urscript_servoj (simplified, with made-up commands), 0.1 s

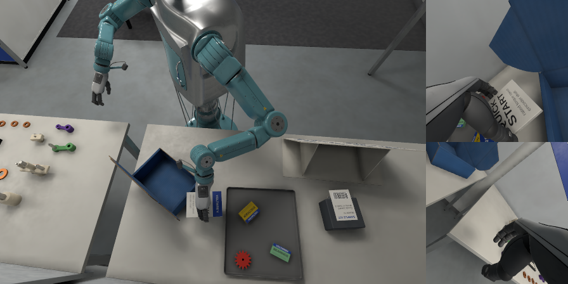R joints 58 38 -68 119 31 -73 29, 474 -101 958, 20 -16 -97, 76 65 5, 52, tips 15 13 124, 22 80 125, 4 80 126. L joints -28 49 34 122 23 -85 65, 312 566 932, 1 3 -100, -48 -88 -3, 90, tips 15 5 124, 21 -99 126, 4 -100 126. Torso joints 353. Base. Camera 332 747 1791, -19 -40 -90, -86 51 -5
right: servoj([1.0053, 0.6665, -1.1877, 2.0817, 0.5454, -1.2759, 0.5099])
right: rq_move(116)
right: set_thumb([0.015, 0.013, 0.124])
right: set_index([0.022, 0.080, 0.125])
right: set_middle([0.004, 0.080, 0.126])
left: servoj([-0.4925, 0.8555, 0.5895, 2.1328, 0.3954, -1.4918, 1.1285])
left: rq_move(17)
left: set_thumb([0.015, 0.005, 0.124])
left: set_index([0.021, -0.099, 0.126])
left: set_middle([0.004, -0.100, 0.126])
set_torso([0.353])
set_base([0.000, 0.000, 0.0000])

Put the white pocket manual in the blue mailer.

right: servoj([1.0050, 0.6664, -1.1878, 2.0805, 0.5457, -1.2749, 0.5093])
right: set_thumb([0.015, 0.014, 0.124])
right: set_index([0.022, 0.081, 0.125])
right: set_middle([0.004, 0.080, 0.125])
left: servoj([-0.4929, 0.8724, 0.5381, 2.1877, 0.4145, -1.4411, 1.0856])
left: rq_move(56)
left: set_thumb([0.015, -0.017, 0.126])
left: set_index([0.020, -0.084, 0.128])
left: set_middle([0.005, -0.093, 0.126])
set_base([0.000, 0.000, -0.0001])
